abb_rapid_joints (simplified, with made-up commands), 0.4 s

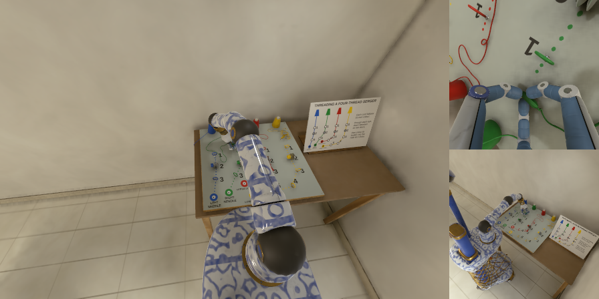R joints -4 74 17 55 -51 66 -57, 667 -6 790, 3 -49 -87, -4 87 -49, 10, tips 0 -12 132, 11 6 132, -12 6 132. Torso joints 551. Base. Head -6 51. Camera 15 143 1569, 62 -7 -78, -11 -99 0
MoveAbsJ [-3.5,73.5,16.6,55.2,-50.9,66.4,-56.5], v10, fine, tool0;
g_MoveTo 10.0;
Set_thumb [0.0,-12.3,131.5];
Set_index [11.3,5.9,132.2];
Set_middle [-12.3,6.3,132.4];
Set_torso [551.3];
Set_base [0.0,0.0,0.0];
Set_head [-6.5,51.4];

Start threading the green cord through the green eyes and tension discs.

MoveAbsJ [-3.6,74.2,16.4,54.8,-51.0,66.1,-56.4], v20, fine, tool0;
g_MoveTo 7.0;
Set_thumb [0.0,-12.2,131.5];
Set_index [9.6,6.0,131.2];
Set_middle [-9.9,6.2,130.7];
Set_base [0.1,0.0,0.0];
Set_head [-6.4,51.4];
